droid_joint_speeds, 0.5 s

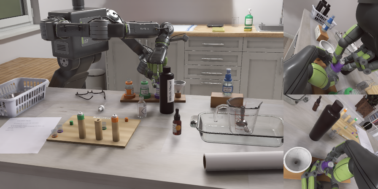R joints 93 3 -97 56 67 -110 128, 588 -95 100, 0 -1 -100, 19 -98 1, 13, tips 15 30 124, 24 57 125, 7 59 125, -10 43 56, -22 42 51. L joints 44 17 -66 91 -17 -39 146, 586 -91 64, 40 -88 -26, -91 -41 0, 32, tips 15 -23 124, 25 -70 126, 6 -70 125, -10 -43 56, -22 -41 51. Torso joints 422. Base. Camera 1337 -1301 512, -55 77 -32, 82 57 -3

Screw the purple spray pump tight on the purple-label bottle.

[0.01, 0.07, -0.01, 0.15, -0.04, 0.06, -0.09, 0.80, -0.014, -0.065, 0.022, 0.008, 0.039, 0.014, 0.003, 0.040, 0.018, 0.000, 0.000, 0.000, 0.000, 0.000, 0.000, 0.00, 0.00, 0.00, 0.00, 0.00, 0.00, 0.00, 0.82, 0.000, 0.000, 0.000, 0.000, 0.000, 0.000, 0.000, 0.000, 0.000, 0.000, 0.000, 0.000, 0.000, 0.000, 0.000, 0.000, 0.000, 0.000, 0.000]
